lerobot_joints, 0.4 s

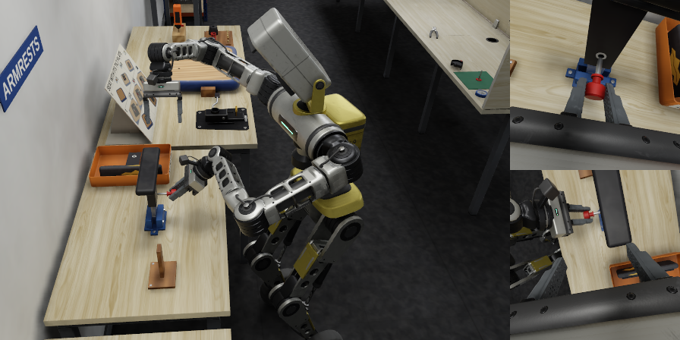R joints 114 64 -89 102 -63 89 -27, 432 -240 335, 13 37 -92, 94 -35 0, 90. L joints 71 4 -92 101 -157 82 81, 456 -118 126, 70 -25 -67, -34 -94 0, 26. Torso joints 393. Base. Camera 744 1082 1171, -34 -71 -61, -91 42 2
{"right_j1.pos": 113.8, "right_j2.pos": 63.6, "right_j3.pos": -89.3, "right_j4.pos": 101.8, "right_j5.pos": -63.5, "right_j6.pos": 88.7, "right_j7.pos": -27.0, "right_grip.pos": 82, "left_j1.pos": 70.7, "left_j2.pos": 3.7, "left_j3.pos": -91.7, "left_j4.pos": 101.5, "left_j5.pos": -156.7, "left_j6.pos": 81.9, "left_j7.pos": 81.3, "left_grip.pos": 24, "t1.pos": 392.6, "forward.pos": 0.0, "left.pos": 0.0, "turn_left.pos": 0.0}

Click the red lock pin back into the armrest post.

{"right_j1.pos": 113.8, "right_j2.pos": 63.6, "right_j3.pos": -89.3, "right_j4.pos": 101.8, "right_j5.pos": -63.4, "right_j6.pos": 88.7, "right_j7.pos": -27.0, "right_grip.pos": 82, "left_j1.pos": 71.1, "left_j2.pos": 2.8, "left_j3.pos": -90.9, "left_j4.pos": 97.9, "left_j5.pos": -155.3, "left_j6.pos": 79.7, "left_j7.pos": 79.4, "left_grip.pos": 0, "t1.pos": 392.6, "forward.pos": -0.1, "left.pos": 0.0, "turn_left.pos": 0.0}
